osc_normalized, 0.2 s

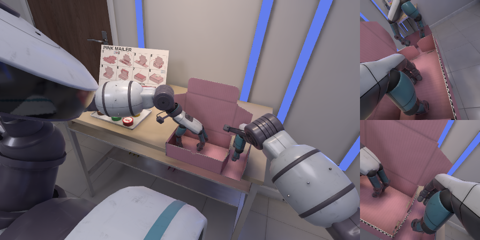R 695 -239 878, 5 15 -99, 100 4 6, 52, tips 21 22 153, 30 94 155, 6 94 154. L 700 -43 823, 2 0 -100, -30 95 -1, 59, tips 22 -18 153, 30 -98 154, 5 -97 155. Base. Camera 43 -249 1445, 76 30 -58, 39 -92 4

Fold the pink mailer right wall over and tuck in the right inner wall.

[0.004, 0.004, -0.125, -0.006, 0.009, -0.009, 0.13, 0.000, 0.000, 0.000, 0.000, 0.000, 0.000, 0.000, 0.000, 0.000, 0.000, 0.000, 0.000, 0.000, 0.000, 0.000, -0.03, 0.000, 0.000, 0.000, 0.000, 0.000, 0.000, 0.006, -0.006, -0.007, 0.000, 0.000, 0.000]
